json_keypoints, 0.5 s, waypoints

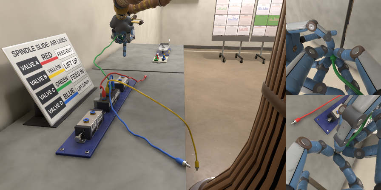R 711 -498 199, -9 76 -65, 99 12 0, 5, tips 0 -12 163, 116 0 177, 0 13 163, -116 0 177. L 709 -477 227, 18 -62 -76, -76 40 -51, 7, tips 0 14 178, 14 0 178, 0 -13 178, -13 0 178. Base. Camera 359 855 414, 15 -91 -38, -99 -16 0
{"right": {"points": [722.3, -588.8, 276.7, 698.6, -499.6, 199.1, 723.4, -496.5, 199.0], "thumb": [0.0, -12.0, 163.0], "index": [115.9, 0.1, 177.1], "middle": [-0.1, 12.6, 163.2], "ring": [-115.8, -0.1, 176.7]}, "left": {"points": [687.7, -402.1, 318.3, 699.0, -471.5, 220.1, 719.7, -482.5, 234.0], "thumb": [0.0, 13.6, 178.0], "index": [13.9, 0.3, 178.2], "middle": [0.2, -13.3, 177.6], "ring": [-12.9, 0.4, 178.3]}, "base": [0.0, 0.0, 0.000]}

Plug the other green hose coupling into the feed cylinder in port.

{"right": {"points": [722.2, -588.7, 276.6, 687.1, -500.8, 199.0, 734.7, -495.0, 198.9], "thumb": [0.0, -23.5, 163.0], "index": [142.3, 0.1, 160.3], "middle": [-0.4, 23.9, 162.6], "ring": [-142.7, -0.1, 160.1]}, "left": {"points": [687.6, -402.1, 318.2, 701.8, -473.0, 221.9, 716.9, -481.1, 232.1], "thumb": [0.0, -16.8, 155.6], "index": [-29.9, 2.3, 141.3], "middle": [-0.6, 27.4, 141.9], "ring": [31.0, 1.2, 141.4]}, "base": [0.1, -0.1, 0.000]}
